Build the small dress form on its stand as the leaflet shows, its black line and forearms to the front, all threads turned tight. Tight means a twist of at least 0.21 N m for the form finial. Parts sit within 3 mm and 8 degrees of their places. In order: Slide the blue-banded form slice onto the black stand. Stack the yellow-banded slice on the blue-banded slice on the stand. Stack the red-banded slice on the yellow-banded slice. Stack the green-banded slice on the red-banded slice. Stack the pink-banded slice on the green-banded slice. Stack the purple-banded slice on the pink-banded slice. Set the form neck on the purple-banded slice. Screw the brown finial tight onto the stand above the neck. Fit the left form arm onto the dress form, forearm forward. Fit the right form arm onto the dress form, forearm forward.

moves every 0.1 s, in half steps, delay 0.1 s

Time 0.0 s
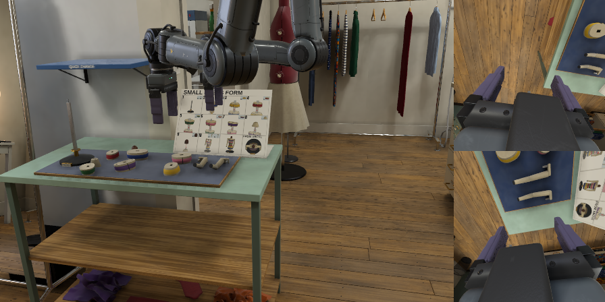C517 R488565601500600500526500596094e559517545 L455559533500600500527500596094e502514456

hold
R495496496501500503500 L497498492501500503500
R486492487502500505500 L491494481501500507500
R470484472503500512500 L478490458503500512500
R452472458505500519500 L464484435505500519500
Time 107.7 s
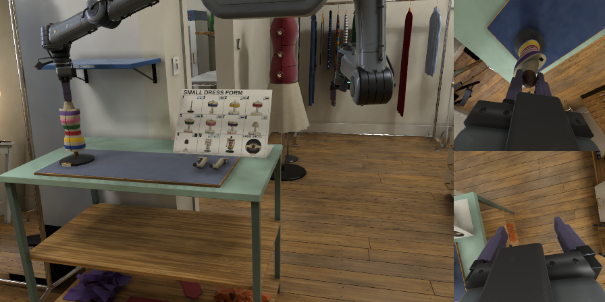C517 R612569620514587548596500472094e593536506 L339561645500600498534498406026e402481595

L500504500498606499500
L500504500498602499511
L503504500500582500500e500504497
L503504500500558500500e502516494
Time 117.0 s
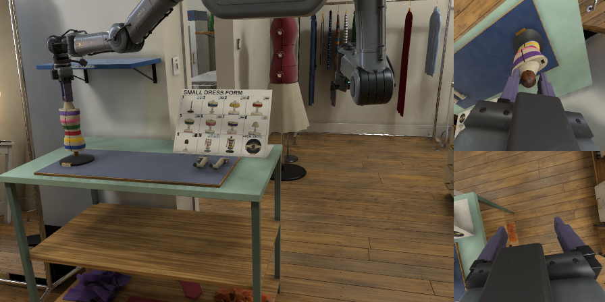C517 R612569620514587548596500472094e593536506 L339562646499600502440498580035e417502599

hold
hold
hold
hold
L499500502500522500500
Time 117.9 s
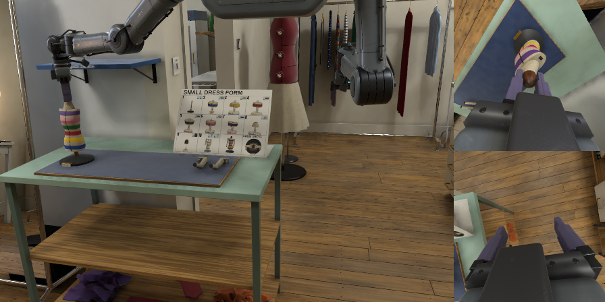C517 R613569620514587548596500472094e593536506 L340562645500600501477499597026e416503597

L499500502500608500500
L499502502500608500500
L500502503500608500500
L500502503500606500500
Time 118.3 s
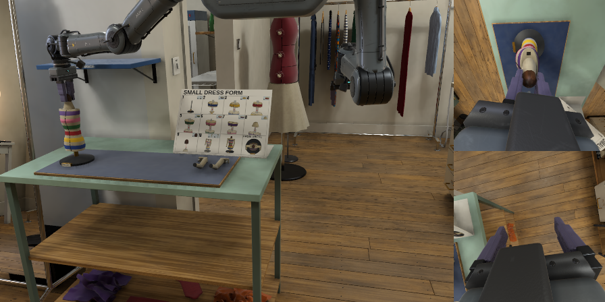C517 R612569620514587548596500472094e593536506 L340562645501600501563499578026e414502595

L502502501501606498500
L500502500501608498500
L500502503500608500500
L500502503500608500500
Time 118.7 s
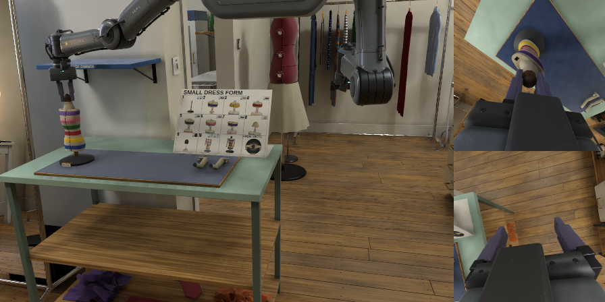C517 R612569620514587548596500472094e593536506 L340562645501600500598499519026e411499594

L502502501501608498500
L502502501501608498500
L502502501501608498500
L502502501500608497500
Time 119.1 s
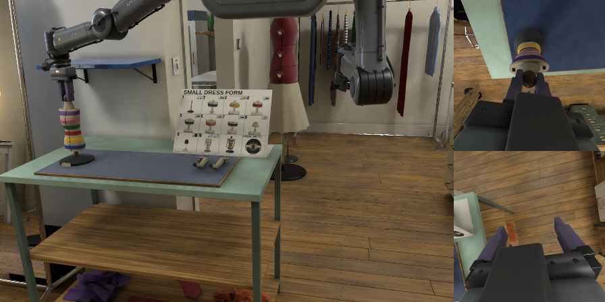C517 R612569620514587548596500472094e593536506 L339562645501600499582499442026e406491594

L502502501498606499500
L503504500498606499500
L501504498498608499500
L501504498498608499500
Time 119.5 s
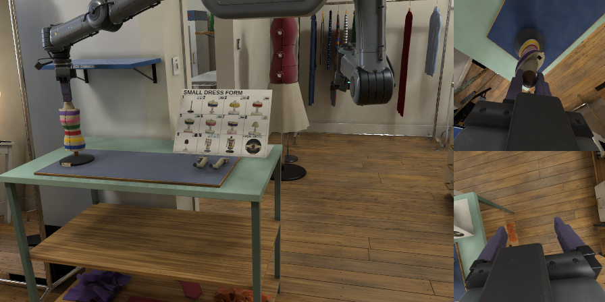C517 R612569620514587548596500472094e593536506 L339562645499600498505498400026e402482595

L501504498498604499511
L501504498498584499500
L503504500500560500500
L501504498499534502500
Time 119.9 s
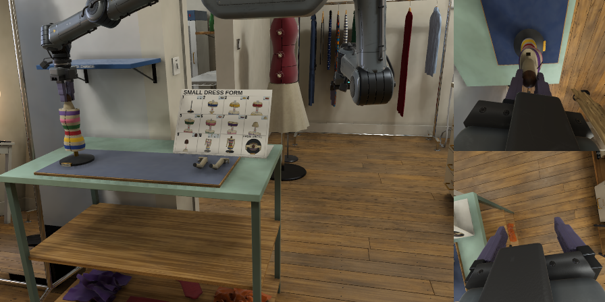C517 R612569620514587548596500472094e593536506 L339562646499600499449499414033e401480595

hold
hold
L502498501498478499500e503506500
L502500501500454500500
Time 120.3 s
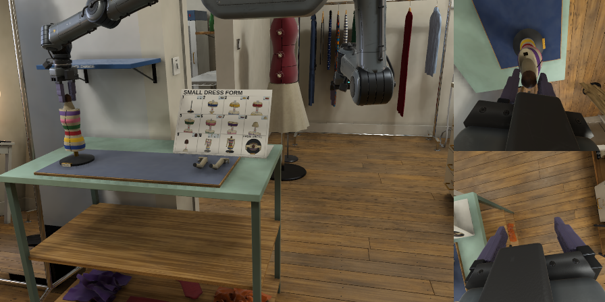C517 R612569620514587548596500472094e593536506 L339562645498600498443498418037e401480595

L500500500500428500500
L498500499500406500500
L500500500500398500500
L503500500500396500500e507522495
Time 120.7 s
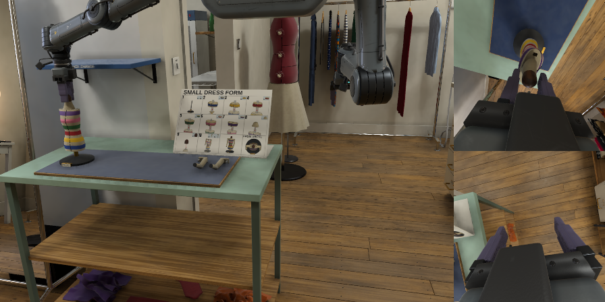C517 R612569620514587548596500472094e593536506 L339562645500600498510498401037e402482595

L503500500500396500500
L501502498500396500500
L499500502500396500500
L499500502500396500500
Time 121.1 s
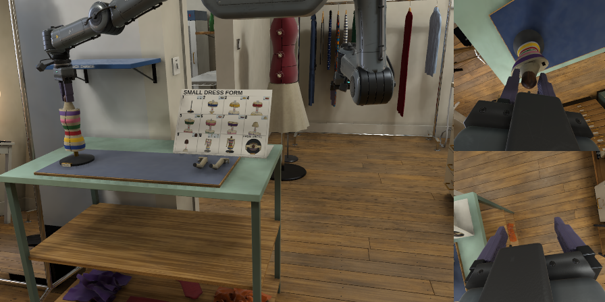C517 R612569620514587548596500472094e593536506 L340562645501600499572498431037e403487594

L500500500499396502500
L501500498499396502500
L500500500500396500500
L500500500500396500500
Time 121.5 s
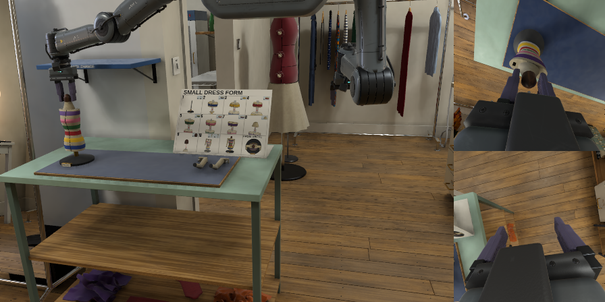C517 R613569620514587548596500472094e593536506 L340562645502600500600498505037e407494594

L500500503500396500500
L502502501500396500500
L500500500499398502500
L500500500499398502500
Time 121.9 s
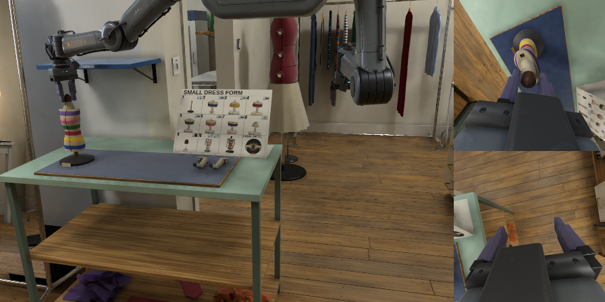C517 R613569620514587548596500472094e593536506 L340562645502600501565498576037e412501594

L499500502500396500500
L499500502500396500500
L499498502499398502500
L500500500499402502462
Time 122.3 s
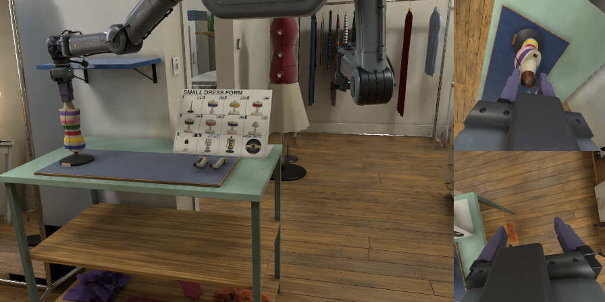C517 R612569620514587548596500472094e593536506 L339562646500600502490498600037e416503596

L500502500500420500500
L500500500500444500500
L498498499499470502500
hold
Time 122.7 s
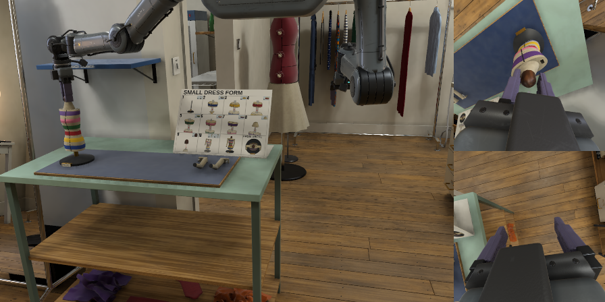C517 R612569620514587548596500472094e593536506 L340562645499600501439499579027e417503598

L499500502
hold
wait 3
L499500502500522500500
L499500502500548500500
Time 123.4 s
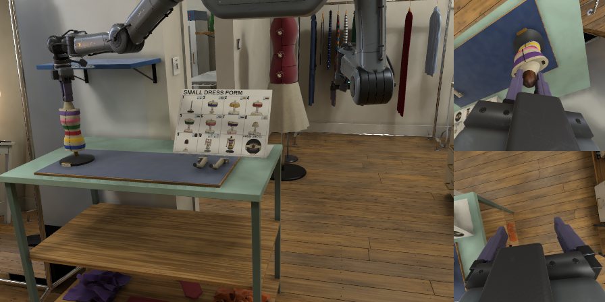C517 R613569620514587548596500472094e593536506 L340562645499600501441499580026e417503598

L499500502500576500500
L499500502500596500500
L499500502500606500500
L499502502501608498500
